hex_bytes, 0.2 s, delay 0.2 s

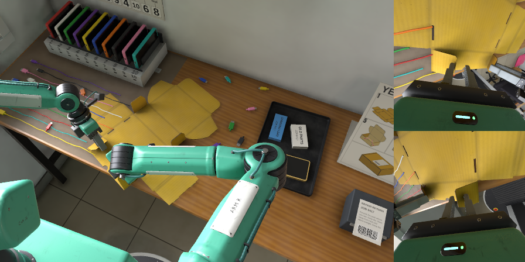R -280 988 450, -26 92 28, 63 39 -67, 23. L -368 986 543, 26 92 -28, 64 -38 -67, 26. Base. Camera 1044, -3 86 51, 100 4 0

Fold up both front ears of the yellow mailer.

80081F8648008087FDC518077E1863800800800C48800800800
